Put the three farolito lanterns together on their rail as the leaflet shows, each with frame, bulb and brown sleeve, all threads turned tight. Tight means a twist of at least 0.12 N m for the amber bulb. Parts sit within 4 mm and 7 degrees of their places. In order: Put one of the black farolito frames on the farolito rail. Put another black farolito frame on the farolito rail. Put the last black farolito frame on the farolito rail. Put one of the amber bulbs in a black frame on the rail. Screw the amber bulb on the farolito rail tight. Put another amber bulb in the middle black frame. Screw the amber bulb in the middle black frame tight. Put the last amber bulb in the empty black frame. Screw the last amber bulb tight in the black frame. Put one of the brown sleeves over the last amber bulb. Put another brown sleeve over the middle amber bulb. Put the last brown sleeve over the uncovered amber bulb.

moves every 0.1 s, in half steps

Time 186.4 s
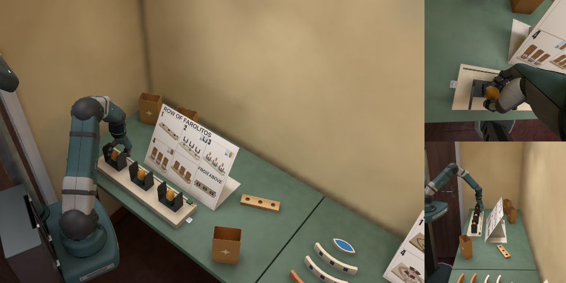C544 R398837568444580477574560530036t516523624i525574626m506574625e404718503

R493500509500386500500m500501500
R491500508500384500500t499498500i499500500m500499500
R489500504500386500500
R489498504500394500500t499505500i499494500m500495500
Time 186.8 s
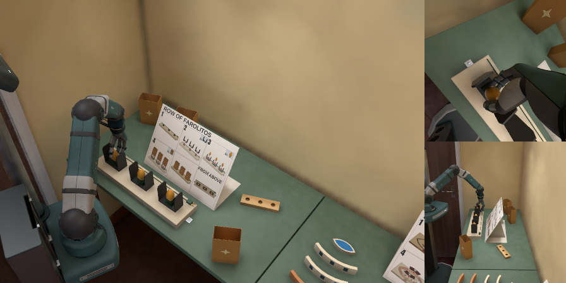C544 R398837568479580443528561575038t515522624i524575626m506574625e403722506

R492500501500430500500t500505500m501500500
R497500500500478500500i500497500m500501500
R505498497500540500500t500503499i500497499m500498499
R509500495500590500500t501509498i499495499m500493499
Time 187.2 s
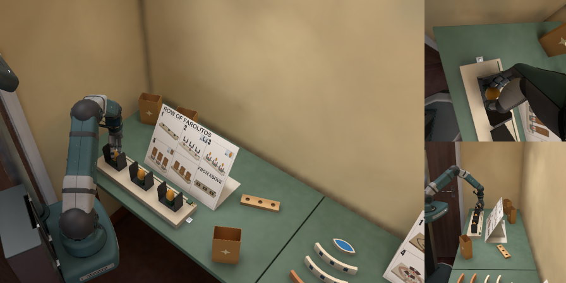C544 R397837568490579440513561578034t515525625i524573626m506575625e402723507

R512500494500614500500t501510497i499493498m500492498
R512498492500616500500t501511497i499493498
R509498489500614500500t501512497i499492498m499492498
R508498486500608500500t500510498i499494499m500494499
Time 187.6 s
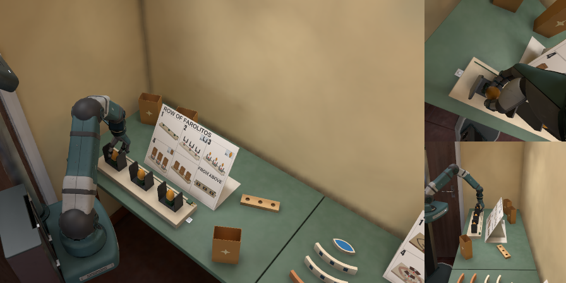C544 R397838568454580462562560551032t516526624i525572625m507573625e404719504

R506498489500570500500t500503500i499498500m500498500
R504498495500522500500t499499500i500501500m500501500
R502498501497460500500t499497500i500503500m500503500
R498498506497410500500
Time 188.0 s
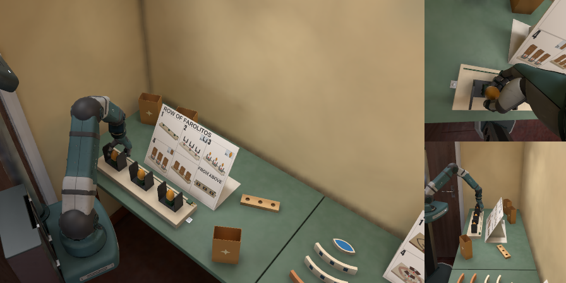C544 R398837568443580481576560525035t516524624i525574626m506574626e404718503

R494500508500386500500
R488500508502384501500m500499500
R488500506500386500500t500498500i499499500
R489500504500392500500t499504500i499494500m500495500
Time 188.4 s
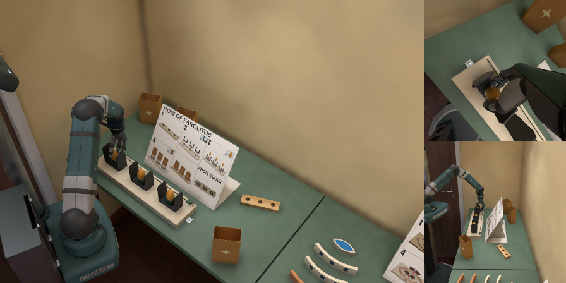C544 R397837568479580443528561574038t516522624i525576626m507575626e403722506

R494500501500430500500m500499500
R498498499500478500500i500499500
R502498497500540500500t500501499i499498499m500497499
R508500496500588500500t500506498i499494498m500493498
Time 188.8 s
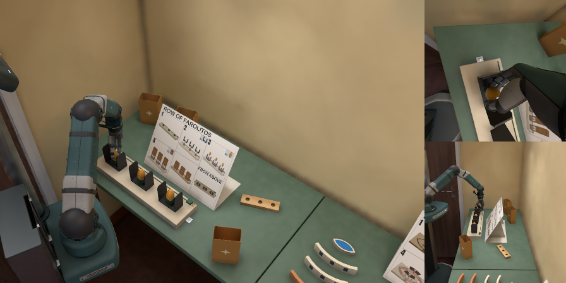C544 R397837568490579440513561578035t515525624i524574626m507575626e402723507

R512500494500612500500t501509498i499492499m500491498
R512498492500614500500t501511498
R510498487500614500500t501512498i499492499m499492498
R508498486500606500500t501513497m499491497
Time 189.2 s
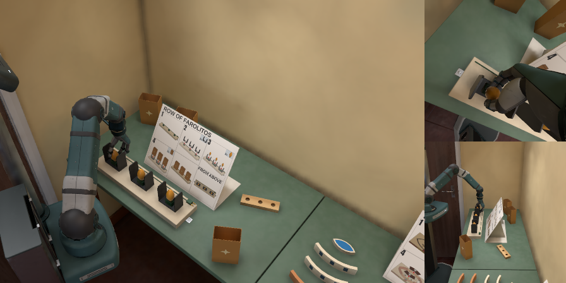C544 R397838568450580466566560545032t516526624i525572626m507573626e404719504

R506498489500570500500i498491498
hold
Rt499513497
hold
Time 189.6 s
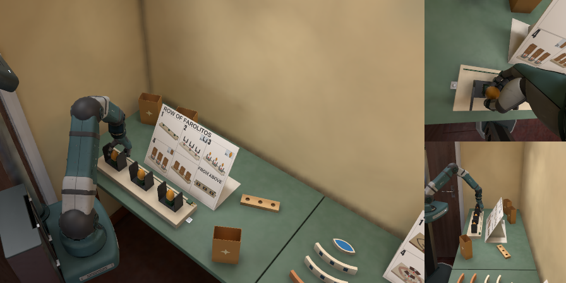C544 R398838568442580483576560523032t516526624i524572626m506572625e404718502

Rt499510498i499493499m500495499
R504496495497502500500t500503500i500498500m500498500
R504496495497496500500t500499500i500501500m500501500
R502498501500456500500t500497500i500503500m500503500
R496498505500412500500
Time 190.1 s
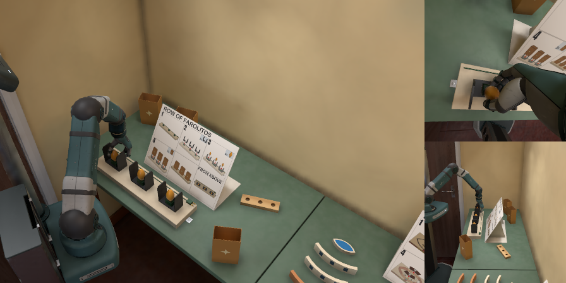C544 R398837568445580476573560531036t517523625i525575626m506574625e404718503

R493500509500390500500
R491500508500388500500m500499500
R489500504500386500500t500498500i499499500
R490498503500392500500t498505500i499493500m501495500
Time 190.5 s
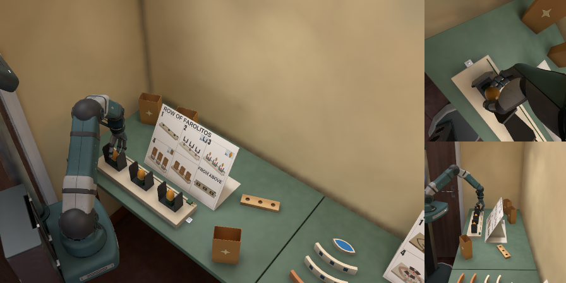C544 R398837568479580443528561575038t517522624i525576626m506575626e403722506

R494500501500430500500t498504500m501499500
R497500500500478500500t499504500i499498500
R502498497500540500500t500502499i499496499m500497499
R509498495500590500500t501508498i499493498m500494498
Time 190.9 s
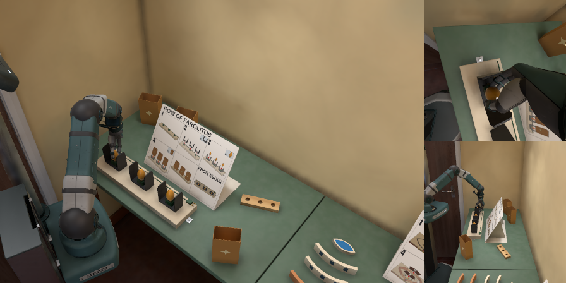C544 R397837568490579440513561578035t515525624i524574626m507575626e402723507

R512500494500614500500t502514496i499490497m499490497
R512498492500618500500i499490498
R510498487500616500500
R510498487500608500500t500510498i499493499m500494499
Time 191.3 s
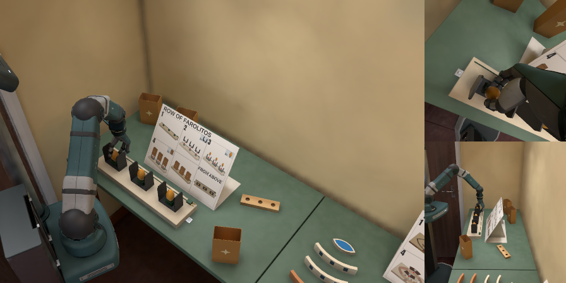C544 R398838568450580466566560544032t516526624i525573626m506573625e404719504

R507498491500572500500t500503500i499497500m500498500
R505498494500524500500t499499500i500501500m500502500
R500498500499462502500t499498500i500502500m500503500
R496498505497412500500
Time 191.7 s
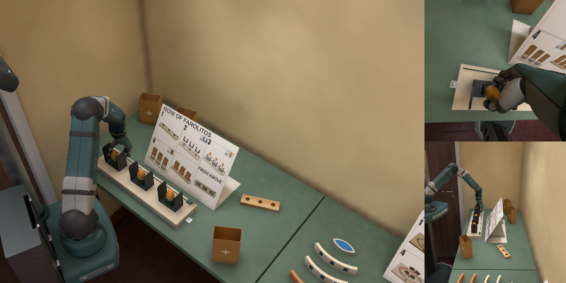C544 R398837568444580477574560531036t516524624i525575626m506574625e404718503

R494500508500388500500m500501500
R491500508500384500500m500499500
R488500506500384500500
R489498504500392500500t499504500i499498499m500495500
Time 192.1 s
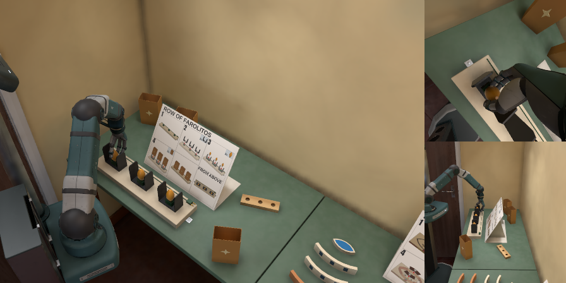C544 R398837568473580446535561571037t516523624i525576626m506575625e403722506

R493500499500430500500t499501500i499497500m500499500
R498500499500478500500t500506499i499495499m500497499
R504498498500542500500t501510497i499493499m500495498
R508498496500590500500t501514496i499491498m500492497
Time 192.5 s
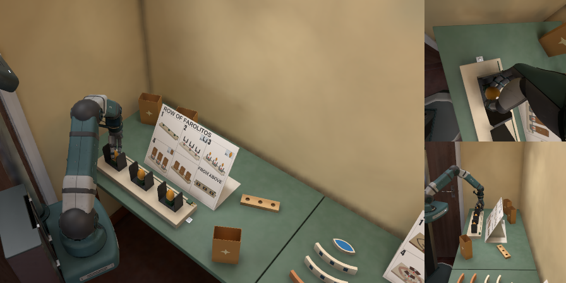C544 R397837568490579440513561578033t515526624i524574625m506574625e402723507

R511498493500612500500t502511497i499492499m500493498
R512498492500616500500t501507499i499494499m500495499
R510498490500616500500t501508499
R507498488500608500500t500507499i499495499m500496499
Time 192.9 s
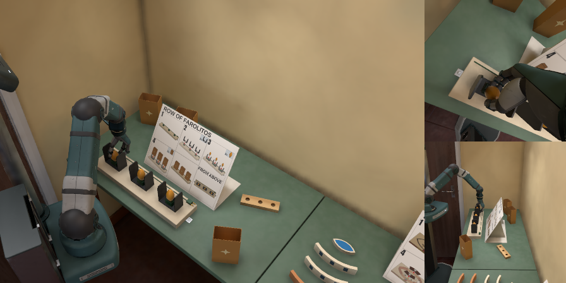C544 R398837568450580467567560544033t515526624i525574625m506574625e404719503

R506498489500570500500t501503499i500498500m500499500
R502498497500522500500t502499499i500501500m500502500
R499500504497460500500t502498500i500502500m500503500
R495500509497410500500m500503500
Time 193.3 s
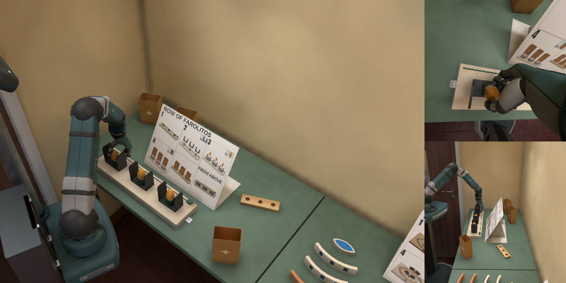C544 R398837568443580481576560525035t514525624i525575626m506574625e404718503

R493500509500388500500m500500501
R491500508502384501500m500498500
R489500504500384500500t500499500i499499500m500498500
R489500504500392500500t500503500i498494500m501500500
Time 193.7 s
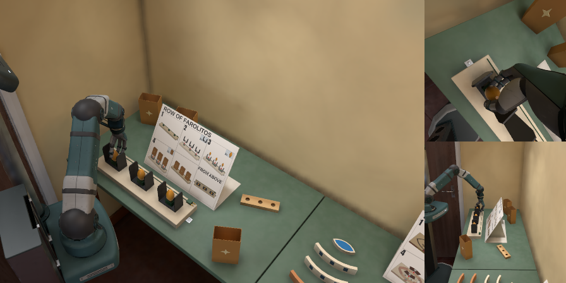C544 R398837568479580443528561575037t515524624i525576626m506575625e403722506

R492500501500430500500
R498498499500478500500i499499500
R505498497500540500500i500498499m500497499
R509498495500590500500t500507498i500494498m500494498
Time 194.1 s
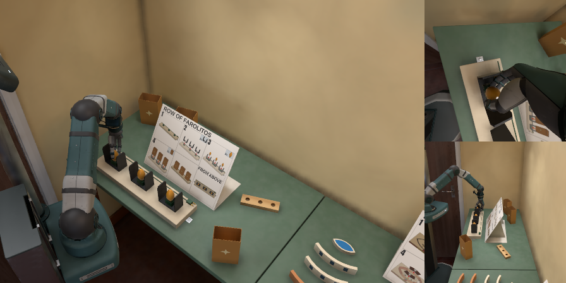C544 R397837568490579440513561578035t515525624i524575626m507576626e402723507

R512498494500612500500t501513496i499491498m499491497
R512498492500614500500
R509498489500614500500t503512497i498492499
R509498489500608500500i498491499m500493499
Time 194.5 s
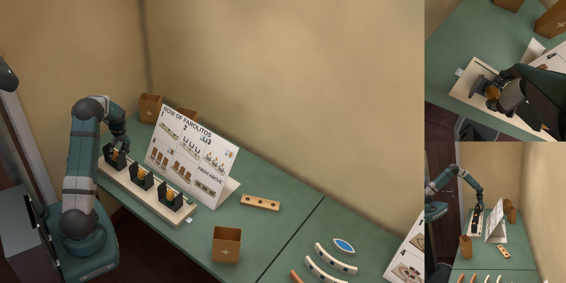C544 R398837568450580466566560545031t512527623i525574625m506574624e404719503

R506498492500568500500t507511497
R502498497500526500500t508512497m500496499
R499498502
hold
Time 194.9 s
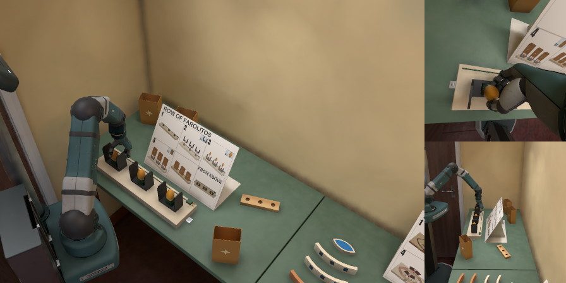C544 R398837567442580483576560523030t511527623i525574626m506571624e404717502

Rt507509499i498492499m500498500
Rt502503500i499497500m500499500
Rt500499500i500501500m500501500
Rt500497500i500503500m500503500
Rt501497500
hold
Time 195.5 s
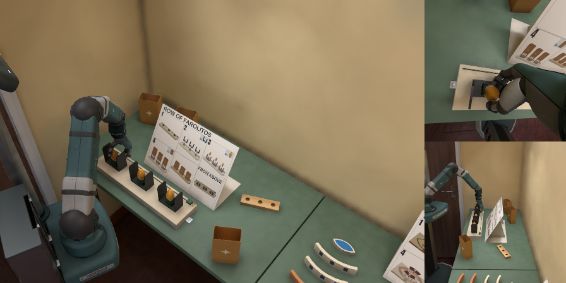C544 R398837568442580483576560523037t511524624i525577626m506574624e404717502

Rt500499500i500499500
hold
R500500500500494500500
R499500507500456500500
R497500513500416500500
